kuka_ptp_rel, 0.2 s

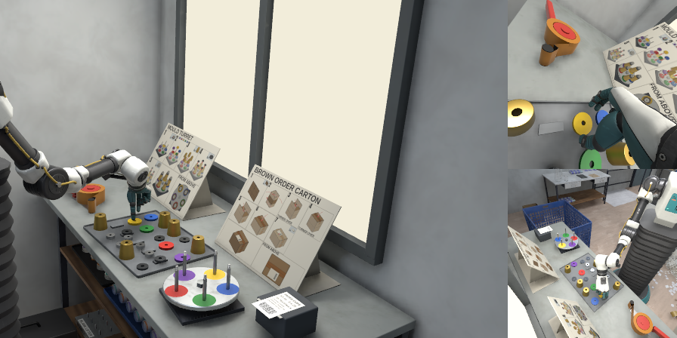R joints 28 2 66 25 -64 -40, 586 -187 44, 0 0 -100, 82 57 0, 58, tips 15 10 124, 24 84 126, 6 84 125, -10 40 66, -21 39 59. Torso joints 438. Base. Camera -786 -1403 827, 84 45 -31, 49 -87 7

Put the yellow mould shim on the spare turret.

PTP_REL {A1 -0.31, A2 0.11, A3 0.52, A4 0.08, A5 -0.21, A6 0.07}
GRIP(58.3)
